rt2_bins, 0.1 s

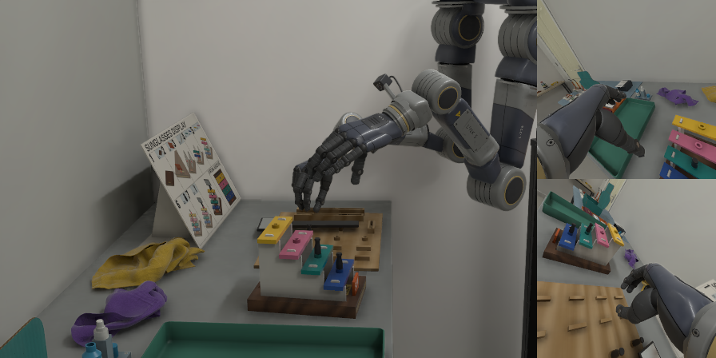R 495 -38 921, 25 24 -94, 70 62 35, 32, tips 15 24 124, 24 70 125, 7 70 125, -10 40 66, -21 39 60. L 512 352 1100, 46 -15 -87, -80 -49 -34, 96, tips 15 12 123, 21 -106 124, 4 -106 125, -13 -107 122, -28 -104 102. Base. Camera 751 1622 1438, -9 -96 -26, -99 11 -4

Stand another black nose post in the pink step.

0 127 112 120 130 127 124 171 128 128 128 128 128 128 128 128 128 128 128 128 128 128 128 128 128 128 128 128 128 0 128 128 128 128 128 128 128 128 128 128 128 128 128 128 128 128 128 128
